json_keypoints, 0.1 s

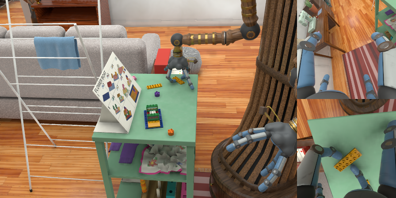R 301 -479 763, -1 1 -100, 99 10 0, 43, tips 0 -31 163, 143 0 160, 0 31 163, -146 0 157. L 589 491 1042, 71 -27 -65, -29 -95 8, 195, tips 0 110 179, 110 0 179, 0 -110 179, -110 0 179. Base. Camera 1195 1073 1869, -33 -75 -57, -90 44 -7
{"right": {"points": [301.8, -479.6, 883.4, 269.8, -481.9, 763.5, 332.5, -475.6, 763.2], "thumb": [0.0, -31.4, 163.3], "index": [143.4, 0.0, 159.9], "middle": [-0.4, 31.2, 163.1], "ring": [-146.3, -0.2, 157.3]}, "left": {"points": [503.7, 523.3, 1120.3, 557.9, 388.5, 1050.3, 619.9, 594.2, 1033.9], "thumb": [0.0, 109.7, 178.8], "index": [109.8, 0.0, 178.8], "middle": [0.0, -109.8, 178.8], "ring": [-109.8, 0.0, 178.8]}, "base": [0.0, 0.0, 0.000]}

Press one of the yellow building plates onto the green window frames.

{"right": {"points": [301.4, -479.0, 878.1, 269.6, -481.5, 758.2, 332.4, -475.2, 758.0], "thumb": [0.0, -31.3, 163.3], "index": [147.3, 0.0, 156.0], "middle": [-0.4, 31.5, 163.2], "ring": [-145.9, -0.2, 157.5]}, "left": {"points": [503.7, 523.5, 1120.4, 557.8, 388.7, 1050.4, 619.9, 594.3, 1033.8]}, "base": [0.1, 0.0, 0.000]}
